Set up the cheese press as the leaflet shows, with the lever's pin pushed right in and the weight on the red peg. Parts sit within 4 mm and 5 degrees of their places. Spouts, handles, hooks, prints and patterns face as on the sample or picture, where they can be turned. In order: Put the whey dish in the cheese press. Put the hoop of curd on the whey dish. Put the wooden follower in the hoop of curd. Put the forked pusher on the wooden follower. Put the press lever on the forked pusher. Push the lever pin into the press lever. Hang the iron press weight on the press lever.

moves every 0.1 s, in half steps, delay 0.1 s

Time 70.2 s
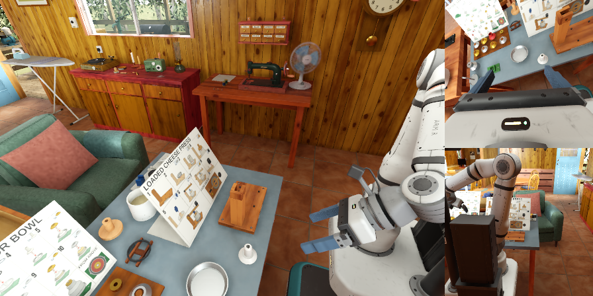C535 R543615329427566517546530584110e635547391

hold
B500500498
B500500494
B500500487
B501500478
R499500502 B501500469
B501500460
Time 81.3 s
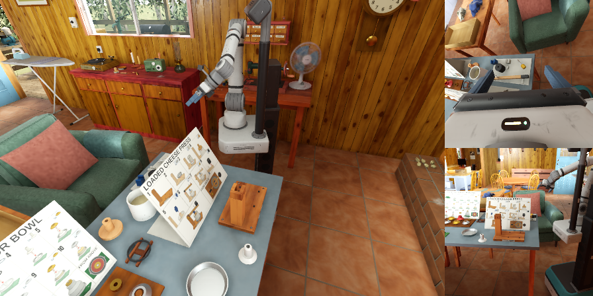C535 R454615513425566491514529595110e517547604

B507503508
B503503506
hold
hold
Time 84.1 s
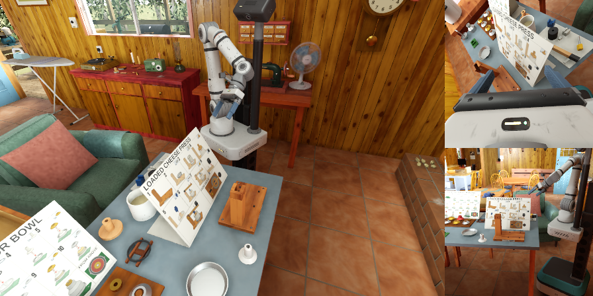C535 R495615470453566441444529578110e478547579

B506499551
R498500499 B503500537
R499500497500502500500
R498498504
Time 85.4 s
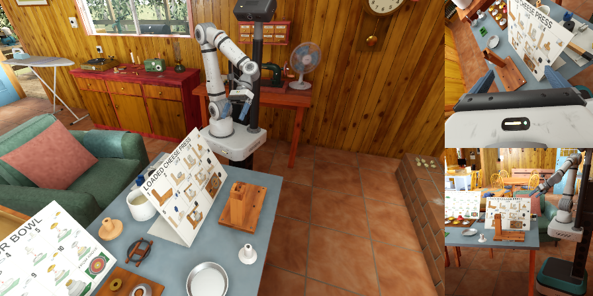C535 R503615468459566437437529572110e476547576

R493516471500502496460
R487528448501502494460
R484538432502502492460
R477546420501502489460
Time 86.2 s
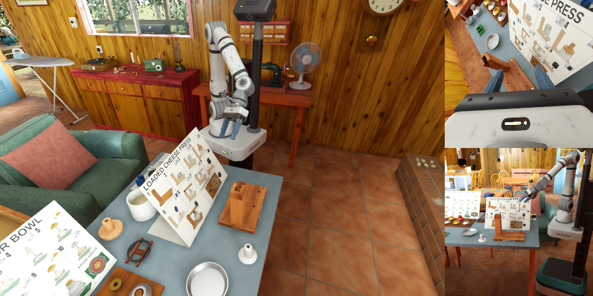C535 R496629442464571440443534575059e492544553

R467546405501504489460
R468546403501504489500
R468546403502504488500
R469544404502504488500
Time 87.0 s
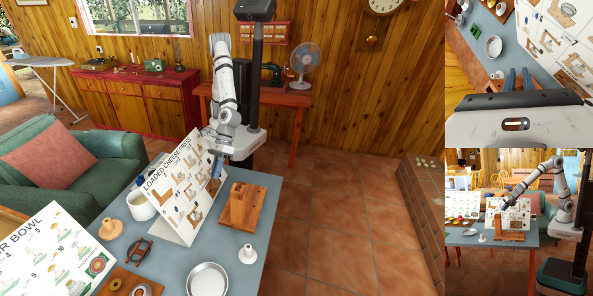C535 R483648403472578444454540579015e494554512

R477548402501504489500
R481550404501504489500
R483552405503504490500
R486556407503504490500
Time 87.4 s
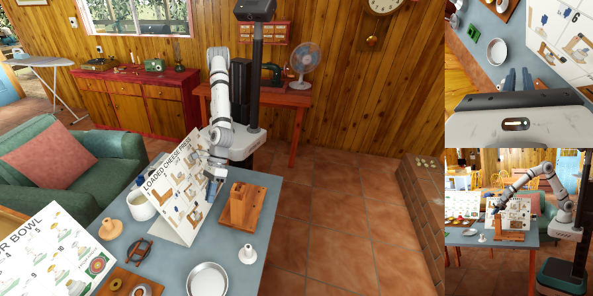C535 R478658384477581446459542581015e492566493

R487560409504504488500
R488564412502504488500
R490564417501504489500
R491562432502504492500
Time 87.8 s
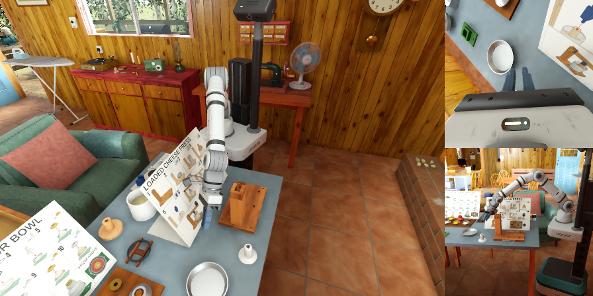C535 R475670365482584449465543584015e489583476

R494556447501504494500
R497540467500502496500
R499522481
R499508493499500497500
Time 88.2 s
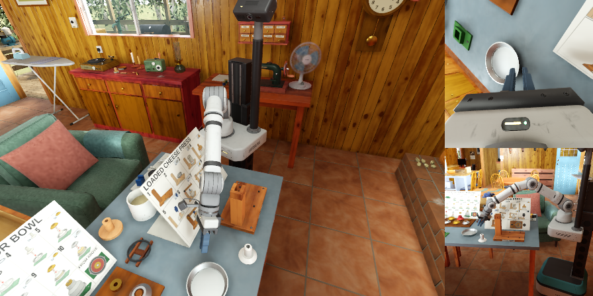C535 R474680355484586451469543585015e488594469

hold
R500500500500500500500
R500498500
hold
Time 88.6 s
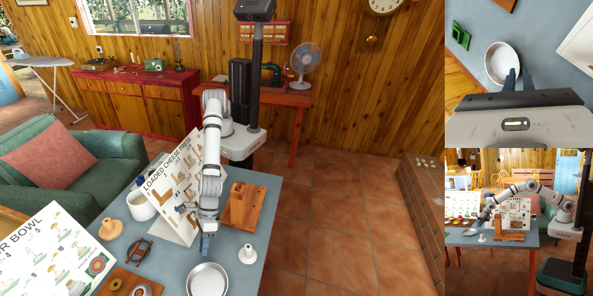C535 R474681355484586451469543585015e488595469

hold
R497512494
R492526485
R490542476
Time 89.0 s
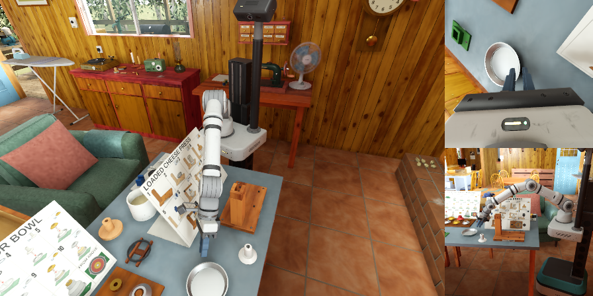C535 R473683353484586451469543585015e487597467

R490548472
R493542476
R493530483
R498512492497500501500
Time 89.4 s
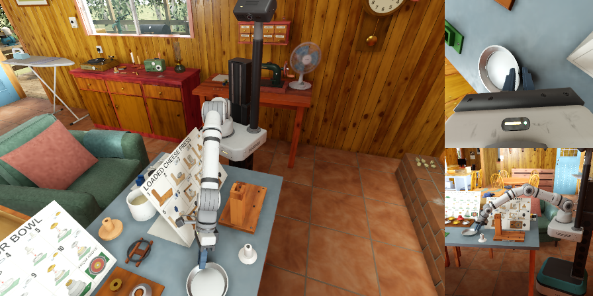C535 R471692348484586451469543585015e486607463

hold
R500498500
R500498500500500500486
hold
R500500500
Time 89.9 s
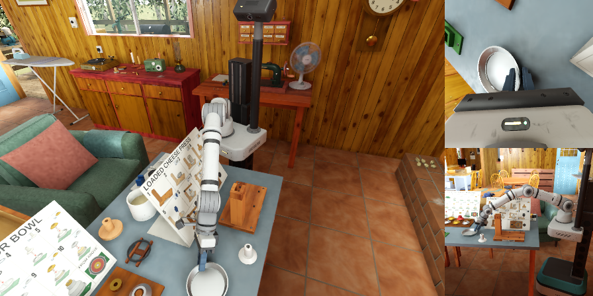C535 R471692348484585450469543585015e486607463

hold
hold
hold
hold
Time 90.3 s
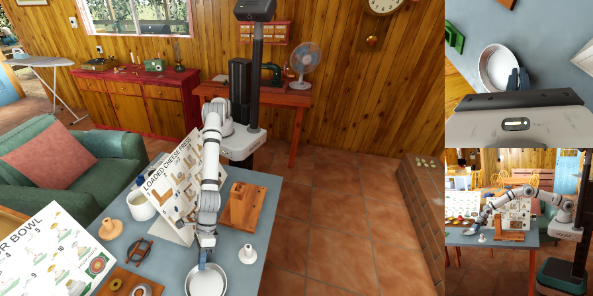C535 R471692348484585449469544584005e486607463

hold
R499486502
R501466503
R503434504501502498500
R507412508498504499500
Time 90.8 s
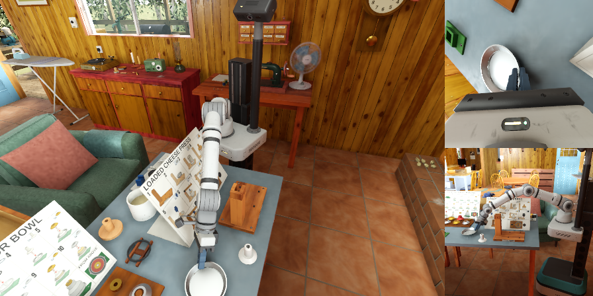C535 R471688348484586451469543585004e486604464

R515394519498506499500
R522392535500508500500
R531396548500508500500
R536404560498508499500
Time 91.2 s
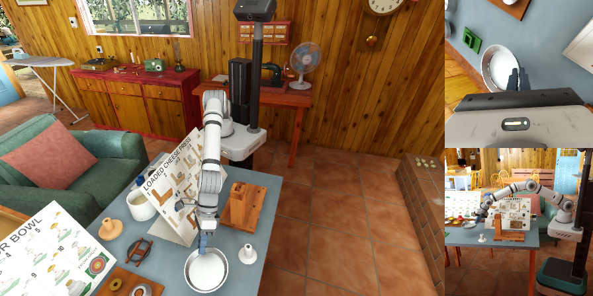C535 R475667353482585451473543586004e489589472

R540414569498508499500
R545422576500508500500
R547430582500508500500
R547436586500508500500
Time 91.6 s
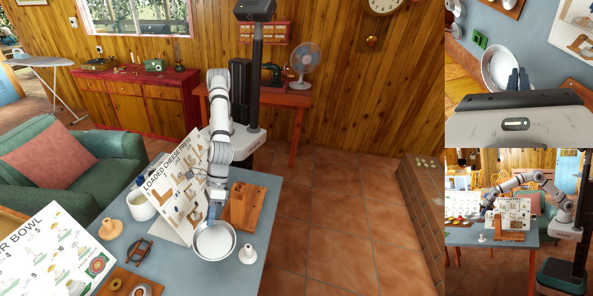C535 R483650368479585452478544587004e494572486

R546444592498508499500
R549450596498508499500
R549458599500508500500
R549462599500508500500
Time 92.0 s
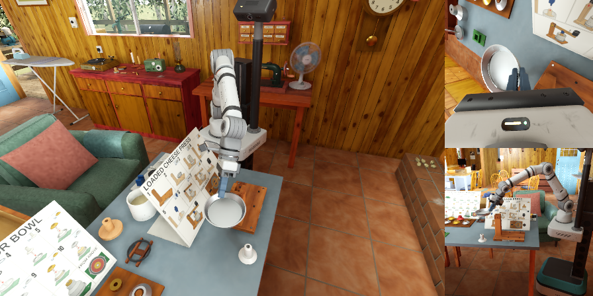C535 R493639387477585452483545588004e498558504

R548472601500508500500
R548478605500508500500
R549490608500508500500
R549500608500508500500
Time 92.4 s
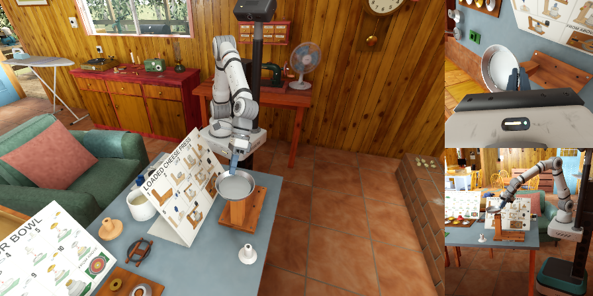C535 R503634408474585453488545588004e500550521

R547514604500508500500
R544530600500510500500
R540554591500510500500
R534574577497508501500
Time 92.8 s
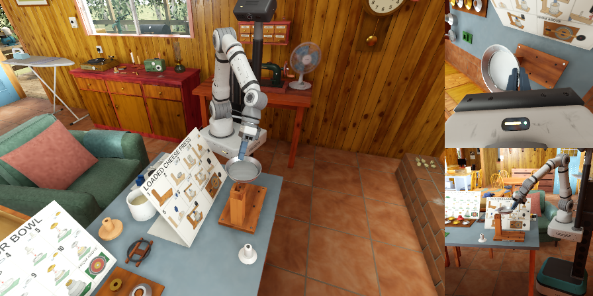C535 R512638429471584455494546589004e500547533

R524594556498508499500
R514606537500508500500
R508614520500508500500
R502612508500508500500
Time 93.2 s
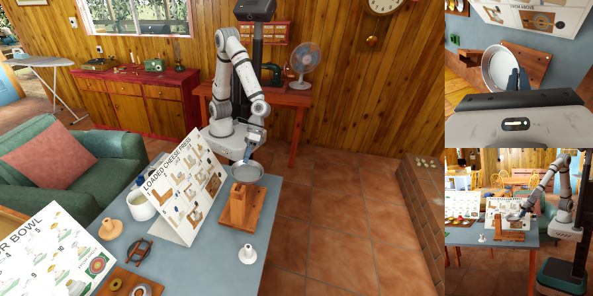C535 R516658439468584456499546589003e506549526

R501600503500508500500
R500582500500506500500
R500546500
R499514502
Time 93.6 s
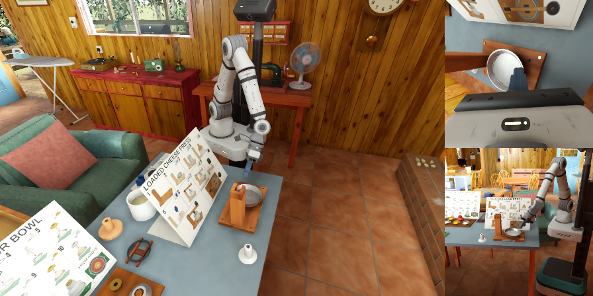C535 R517677439466584457503546589000e512555515

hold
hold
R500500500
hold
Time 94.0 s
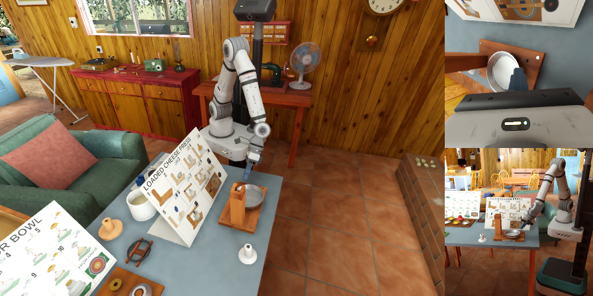C535 R517678439466584457503546589000e512555515

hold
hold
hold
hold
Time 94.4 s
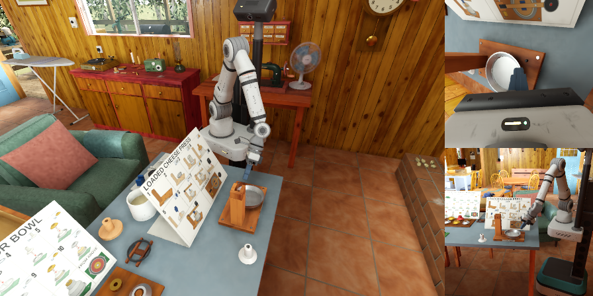C535 R517678440466584457503546589000e512555515

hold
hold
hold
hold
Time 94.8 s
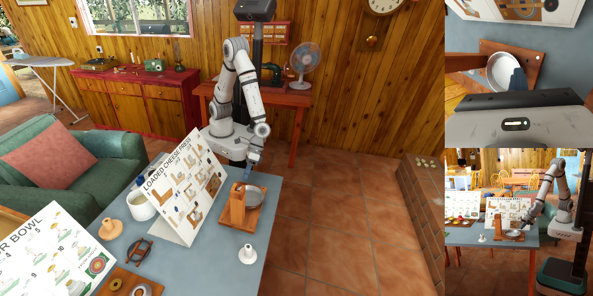C535 R517678440466584457503546589000e512555515

hold
R507504499498502499514
R514508499497504496500
R520510497497506496500
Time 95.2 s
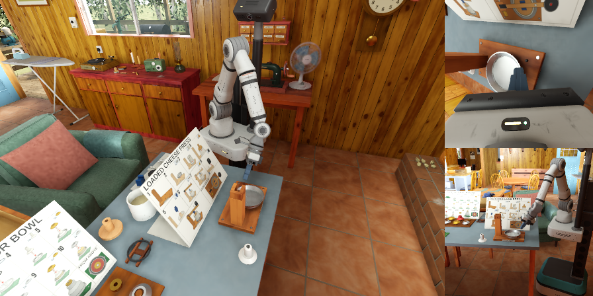C535 R518678439466584457504547588000e513555514

R517512498498508495500
R516516495498508495500
R513520493496506495500
R504526488
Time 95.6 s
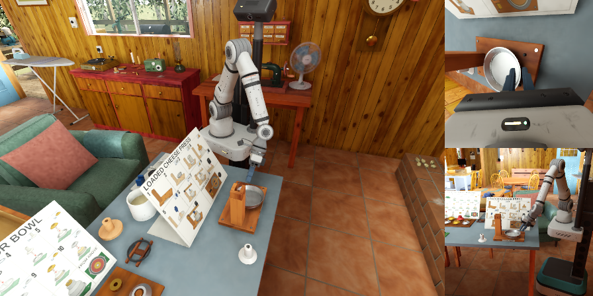C535 R521681438467584457511549587014e515557512

R494530486
R490528485
R490522488
R496512495
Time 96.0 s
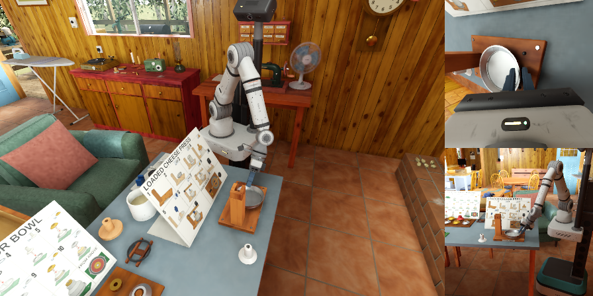C535 R520687436467584457511549586014e517560506

hold
R500500500
R500498500500500500486
hold
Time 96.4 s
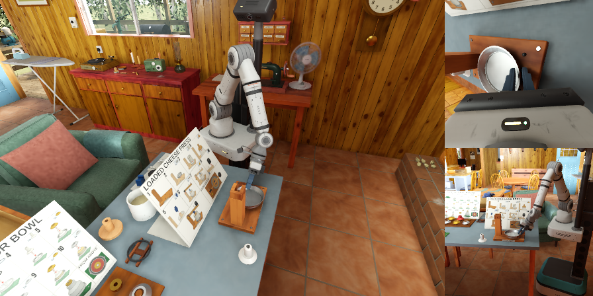C535 R520688435467584456511549586014e517561506

hold
hold
hold
hold
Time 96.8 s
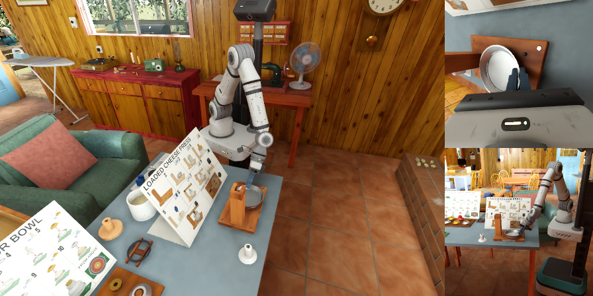C535 R520687435467584456511550586004e517561506

R497496501
R496488503
R495484509506502501500
R493484517507502504500
